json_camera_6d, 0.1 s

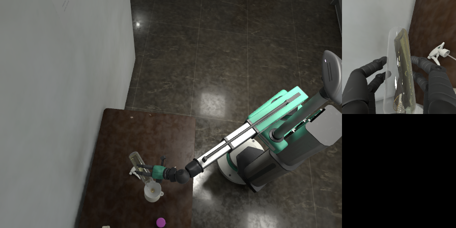R -161 300 1427, -88 -5 47, 45 21 87, 45, tips 19 -31 146, 18 30 147, -18 26 146, -18 -26 146. Camera 1667, 6 -43 -90
{"arm": {"position": [-0.161, 0.300, 1.427], "rotation": [0.144, -0.976, 0.163, 0.448, 0.212, 0.869], "gripper": 0.045, "thumb": [0.019, -0.031, 0.146], "index": [0.018, 0.030, 0.147], "middle": [-0.018, 0.026, 0.146], "ring": [-0.018, -0.026, 0.146]}}

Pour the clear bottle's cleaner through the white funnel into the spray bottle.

{"arm": {"position": [-0.160, 0.300, 1.425], "rotation": [0.138, -0.979, 0.147, 0.443, 0.194, 0.875], "gripper": 0.031, "thumb": [0.019, -0.012, 0.141], "index": [0.018, 0.003, 0.138], "middle": [-0.018, 0.002, 0.138], "ring": [-0.018, -0.002, 0.138]}}
